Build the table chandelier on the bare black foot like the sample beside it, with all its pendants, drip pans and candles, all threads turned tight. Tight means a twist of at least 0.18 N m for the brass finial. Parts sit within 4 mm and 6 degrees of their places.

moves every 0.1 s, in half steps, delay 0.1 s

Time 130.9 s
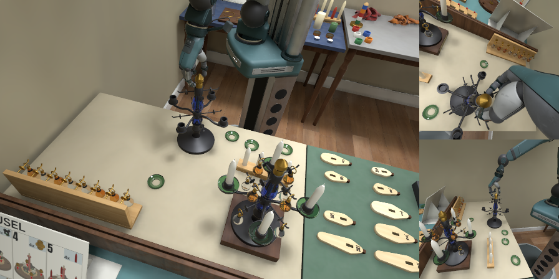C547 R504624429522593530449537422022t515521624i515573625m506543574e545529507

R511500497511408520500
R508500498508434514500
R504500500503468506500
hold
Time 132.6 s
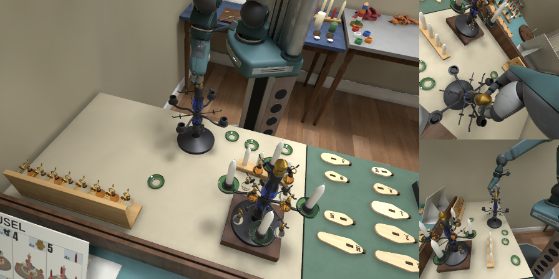C547 R505624428502592539477538411011t511527624i515564625m506543570e545529506

R495496501495534493500t509532488m500500497
R495498501495534493500
R493498500495534493500t512532488m500500497
R492496502495532493500
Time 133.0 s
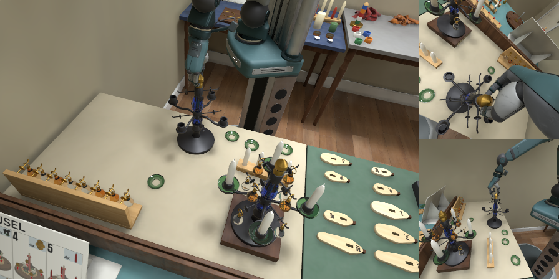C547 R505624428515593534458537417011t507528623i515564625m506543566e545529507

R494498503495532493500t515532488i505472488m500501497
R493498505495534493500
R493498505495534493500t517532488
R494498503495534493500
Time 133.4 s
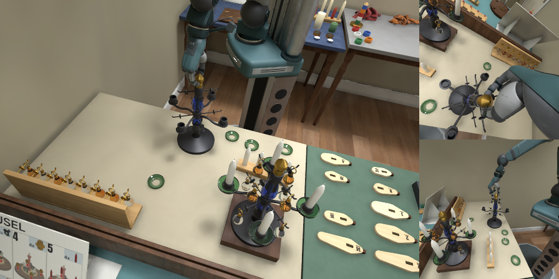C547 R504624428527593526442537428010t507529623i518564625m506544563e545528508

R494498503495534493500
R495498504495534493500t519531488i502471487m500501499
R495498504497532494500
R495498504497526494500t520531488
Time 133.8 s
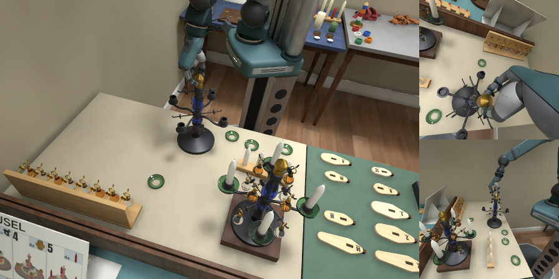C547 R504624428537592516428539442010t506529623i518564625m506545563e545528509

R496498502498516496500
Rt521532487
hold
Rt522532487
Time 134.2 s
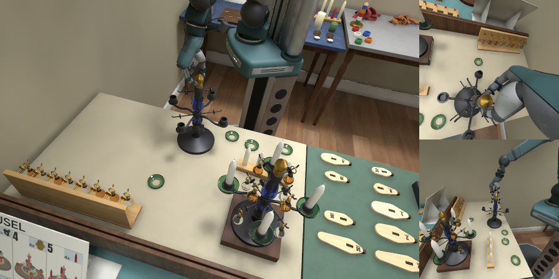C547 R504624428540591511424539448011t507529623i517564625m506545562e545528509

Rt514525492i502477491
Rt507508499i500492498
Rt500499500i500501500
Rt500497500i500503500
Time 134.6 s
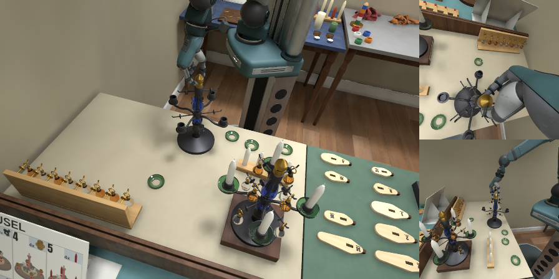C547 R504624428540591511424539448013t506527623i517565626m506545562e545528509

Rt500495500i500505500
Rt505493501i499507500m500499505
Rt508495501m500498507
Rt507498501i498502500m500498508
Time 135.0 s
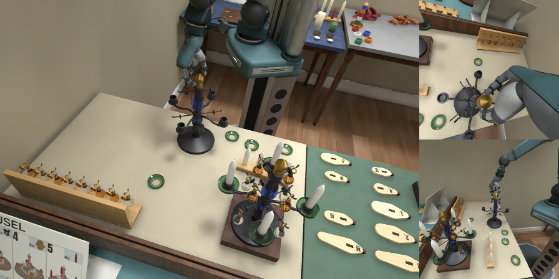C547 R504624428540591511424539448022t510521624i517572626m506544566e545528510

Rm500500506
Rt502501500m500500505
Rm500500502
Rm500500502
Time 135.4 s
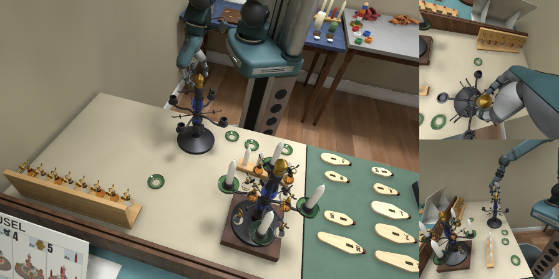C547 R504624428540591511424539448021t514521624i515572626m506543573e545528510

Rt501500500
R497496501
R489476498500502500500
R480454498499504502500
R482452515493506505500
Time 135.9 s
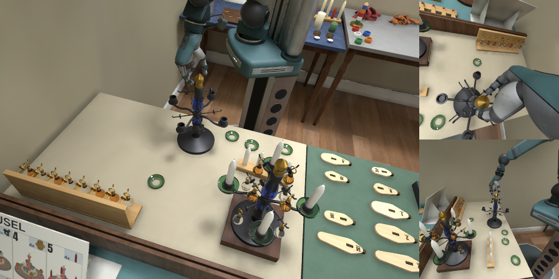C547 R502619428540591510423539449021t515521624i515572626m506543574e545528511

R491464536485506510500
R502484557480510511500
R511506564480510511500
R525536561486498513500
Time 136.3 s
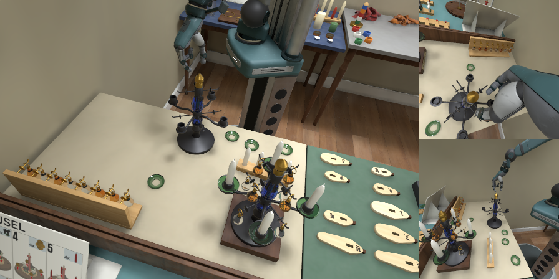C547 R502616437533594496417526450021t515521624i515572626m506543574e553525524

R536556553494482515500
R540566544496478514500
R533564535497480512500
R519554520499486509500
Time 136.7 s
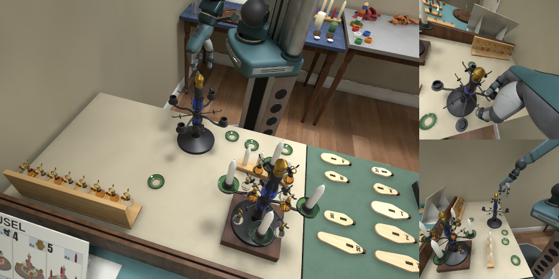C547 R509628447524597495422516439021t515521624i515572626m506543574e558524531

R508544507
R502526501
hold
hold
